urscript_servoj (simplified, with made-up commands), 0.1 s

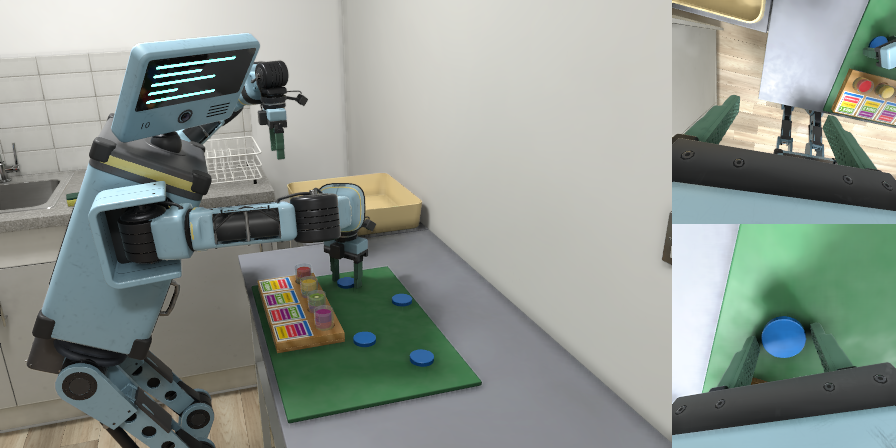R joints 119 15 -106 86 95 -75 33, 519 -40 25, 0 0 -100, 61 -79 0, 62. L joints 145 47 -82 111 -60 109 -110, 398 216 327, 0 0 -100, 0 -100 0, 100. Torso joints 414. Base. Camera 170 -1415 717, 22 91 -35, 97 -25 -4
right: servoj([2.0840, 0.2618, -1.8468, 1.5066, 1.6506, -1.3156, 0.5724])
right: rq_move(111)
left: servoj([2.5339, 0.8229, -1.4361, 1.9316, -1.0407, 1.9007, -1.9169])
left: rq_move(23)
set_torso([0.414])
set_base([0.000, 0.000, 0.0000])

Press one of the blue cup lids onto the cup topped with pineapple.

set_base([0.000, 0.000, 0.0001])
